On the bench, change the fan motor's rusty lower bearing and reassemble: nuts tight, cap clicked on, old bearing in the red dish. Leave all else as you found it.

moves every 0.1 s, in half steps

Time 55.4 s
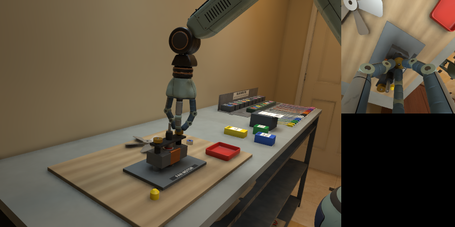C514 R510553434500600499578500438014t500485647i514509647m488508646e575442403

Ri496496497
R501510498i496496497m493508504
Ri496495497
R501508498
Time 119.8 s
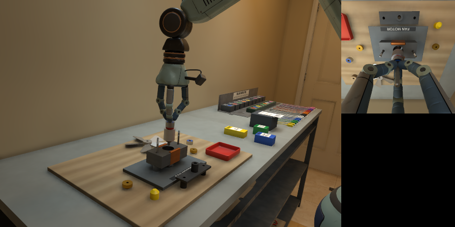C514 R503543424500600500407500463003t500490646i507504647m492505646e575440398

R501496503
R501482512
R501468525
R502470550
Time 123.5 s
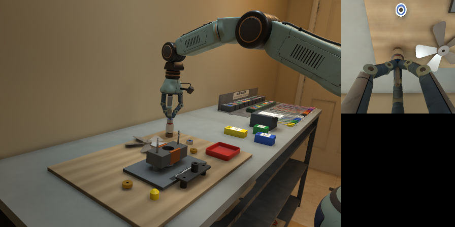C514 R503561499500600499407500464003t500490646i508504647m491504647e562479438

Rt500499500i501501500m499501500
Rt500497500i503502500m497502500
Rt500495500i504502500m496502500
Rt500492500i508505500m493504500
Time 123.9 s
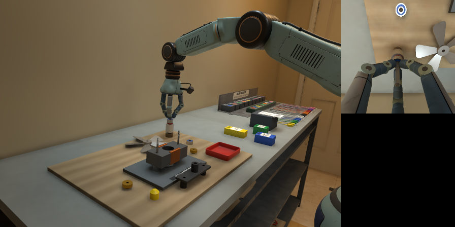C514 R503561499500600499407500464011t500486647i511506647m488506647e562479438

Rt500495500i506504500m495503500
Rt500498500
Ri501501500m499501500
hold
hold
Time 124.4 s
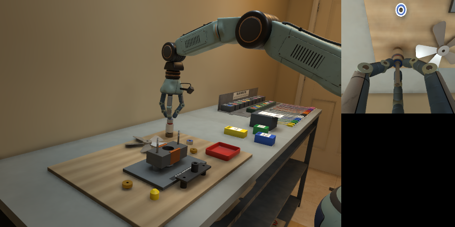C514 R503561499500600499407500464020t500482647i516509647m484509647e562479438

R500476500
R500450500
R501436498
R502438496t500494500i505503500m495503500
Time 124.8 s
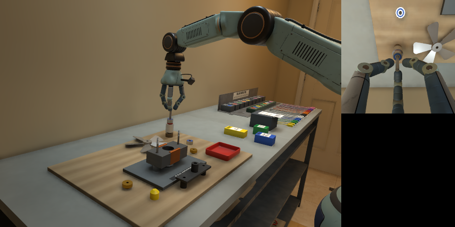C514 R503552499500600500407500464020t500482647i516509647m484509647e563477437

R500448487500506500500t500482500i515509500m485509500
R497464471501516498500t500471500i525514500m475515500
R493480438501528498500t500465500i531518500m469518500
R491492406500538500500t500471500i527516500m473516500
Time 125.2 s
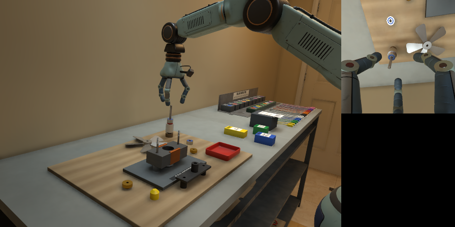C514 R503544489500600500402500479083t500449647i542524647m458524648e564468432

R492498388500546500500
R492506384500548500500
R489512380500548500500
R490516383500548500500
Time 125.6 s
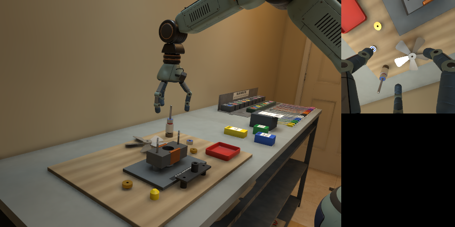C514 R501545463500600501401500515109t500437647i554532647m446531647e567454417

R491520381500550500500
R491520381500548500500
R490522383498548499500
R492522393497546501500
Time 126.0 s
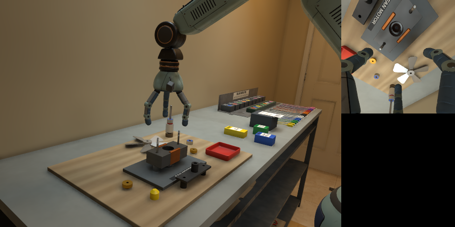C514 R500549441501600501411500545110t500437647i554532647m446532647e569447406

R494520414499536502500
R495516439500526500500
R497510467498514499500
R498504490
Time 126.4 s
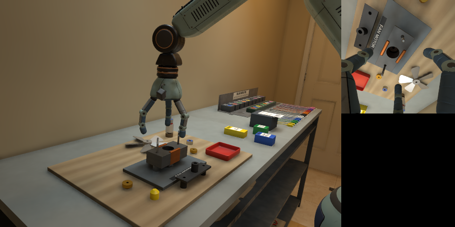C514 R499553426501600501422500562110t500437647i554532647m446532647e568445401

hold
hold
R499528502499500502500
R496556503
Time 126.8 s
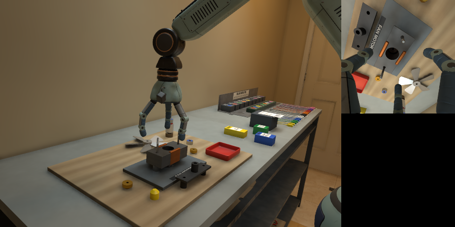C514 R499555427500600500422500562110t500437647i554532647m446532647e568446401

R496568503
R499566502
R500552500
R500534500
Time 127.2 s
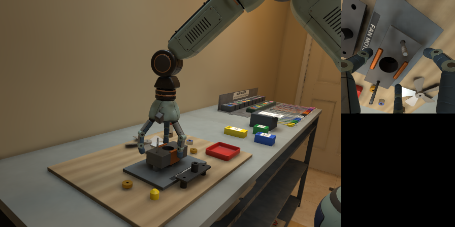C514 R498569427500600500422500562110t500437647i554532647m446532647e562451404

R500516500
hold
hold
Rt500507500i497498500m503498500
hold
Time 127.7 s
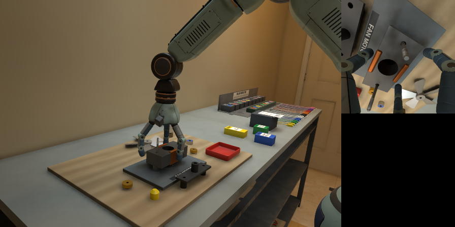C514 R498571427500600500422500562106t500440647i553531647m447531647e561452404

hold
Rt500501500i497498500m503498500
Rt500496500i497498500m503498500
Ri497498500m503498500
Ri497498500m503498500
Ri497498500m503498500
Ri496498500m504498500
Ri496498500m504498500
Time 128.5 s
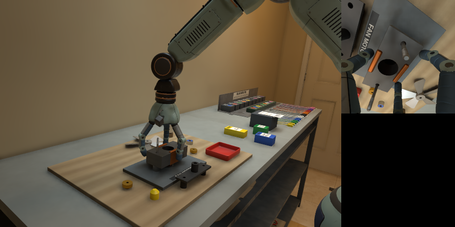C514 R498570427500600500422500562097t500439647i547527647m453527647e561452404

Ri496498500m504498500
Ri496498500m504498500
Ri496498500m504498500
Ri496497500m504498500
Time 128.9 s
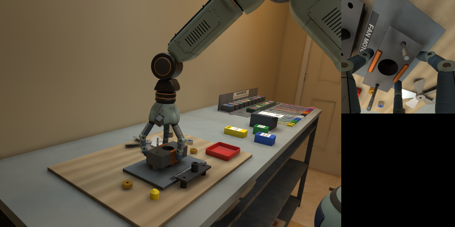C514 R498570427500600500422500562090t500439647i542525647m458524647e561452404

Ri496497500m504497500
Ri496497500m504497500
Ri496498500m504497500
Ri495498500m505497500
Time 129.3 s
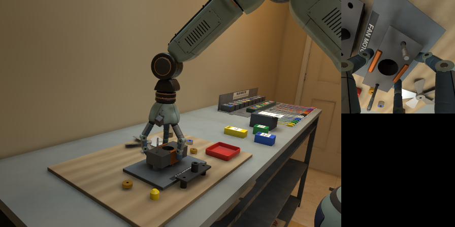C514 R498570427500600500422500562083t500439647i538522647m462522647e561452404

Ri495497500m505497500
Ri495497500m505497500
Ri495497500m505497500
Ri495497500m505497500
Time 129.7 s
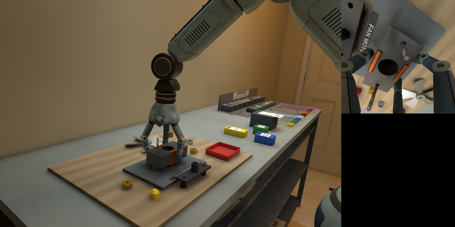C514 R498570427500600500422500562075t500439647i533519647m467519647e561452404

Ri495497500m505497500
Ri495497500m505497500
Ri495497500m505497500
Ri495497500m506497500
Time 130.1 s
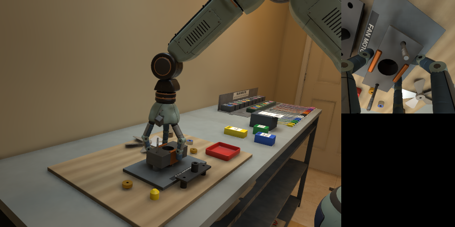C514 R498570427500600500422500562067t500439647i527516647m473516647e561452404

Ri495497499m501500499
R501500498t500508500i494496498m507496498
Rt500524498i478487489m522487489
Rt500539492i463478474m538477474
Rt500549484i457472459m542473460
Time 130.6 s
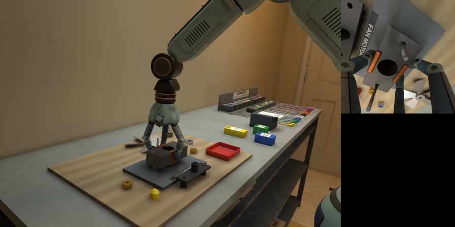C514 R498571427500600500422500562052t500445647i518515645m483515645e561452404

Rt500549484i469473469m531473469
Rt500553481i477471476m523471475
R499496502t500550483i479470476m522470475
R496496504i479469476m522469475
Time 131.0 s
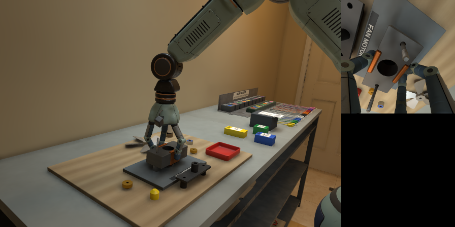C514 R498571427500600500422500562041t500446646i505514640m495514640e561452404

R496492504
R496484503t500550483i480469475m521469474
R499468502
R499448502i481469476m519469475
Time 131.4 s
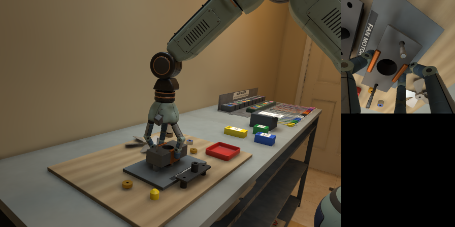C514 R498570428500600500422500562040t500444646i505513641m495513641e562452404

R500440500i482469476
R500432500i483469477m518469475
R500434500
R500438500i485468477m517468476
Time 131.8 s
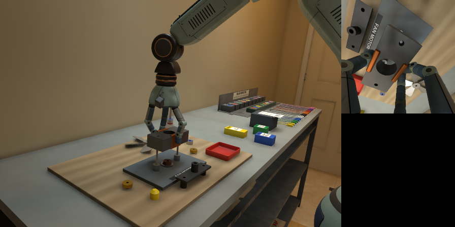C514 R498557428499600500422499562039t500443646i505512641m494512641e567447402

R500444500
R500448500i486467478m515468477
R503466499i487468479
hold
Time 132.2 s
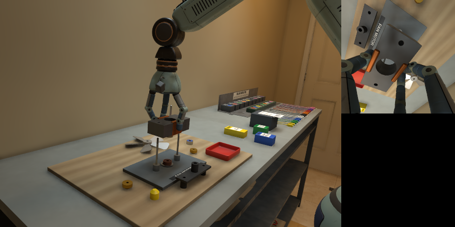C514 R498548428499600500422499562039t500442646i506511641m494511641e570444400

hold
Rt500552483m514468478
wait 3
R501492498
hold
hold
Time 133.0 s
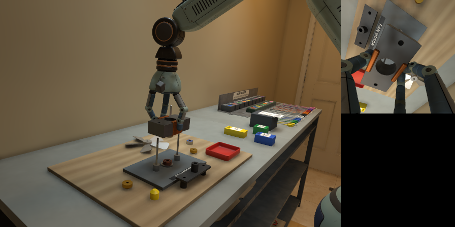C514 R498548428499600500422499562039t500442646i506511641m494511641e570444400

R503492499
hold
R493488501i487469480m513468479
R477482506
R456484511
R438494516
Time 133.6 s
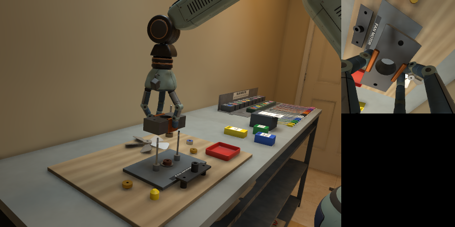C514 R494547428499600500422499562039t500442646i505511641m494510642e567446401

R427508519
R425516520498502499500
R430524518
R433532518498500499500
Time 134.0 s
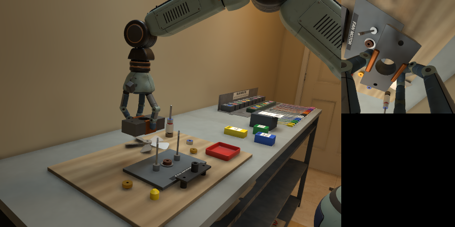C514 R477551433500600500422500563039t500442646i505511641m494510642e554459405

R438540516t500552483i488469481
R444550514
R454556511
R467562508
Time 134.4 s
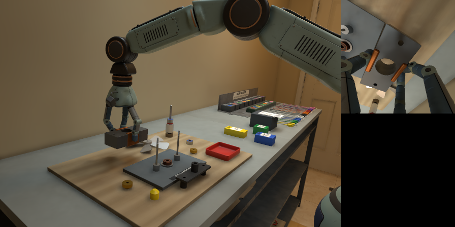C514 R464564436500600499422501563039t500442646i505510642m494510642e543477408

R479558505
R493544501
R500528500
R503520499
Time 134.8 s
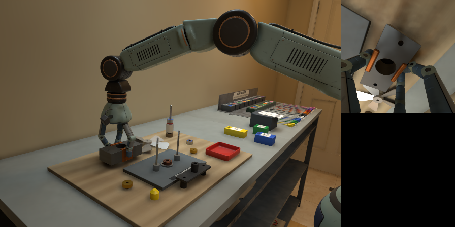C514 R461576436500600500422500563039t500442646i505510642m494510642e540486409

R503518499t500528496i491484491m510484490
Rt500501500i499500500m501500500
R503504499t500498500i502501500m498501500
Rt500497500i504502500m496502500
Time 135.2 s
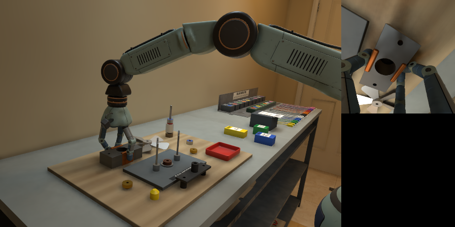C514 R462578436499600500422500563042t500439645i506511642m493511642e539486409

Rt500492500i516507502m484507502
Rt500480499i545522503m456521503
Rt500485501i545520503m456520503
Rt500492501i532514502m469514502
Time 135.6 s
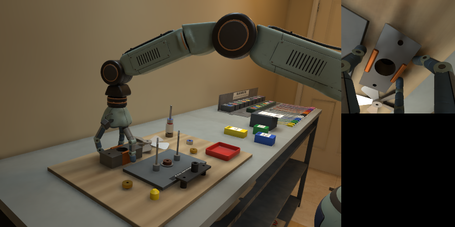C514 R462578436500600499422501563085t500425646i531523646m469522646e539487409

Rt500504501i514504500m487505500
Rt500508500m496501500
Rt500510500
Rt500510500
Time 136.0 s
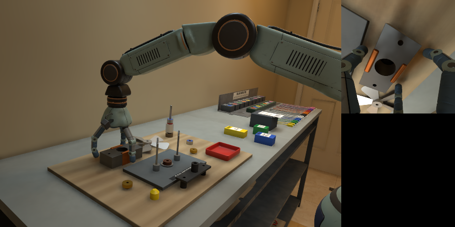C514 R462578436500600499422501563114t500429646i553531647m447531647e539487409

Rt500509500
hold
hold
hold
hold
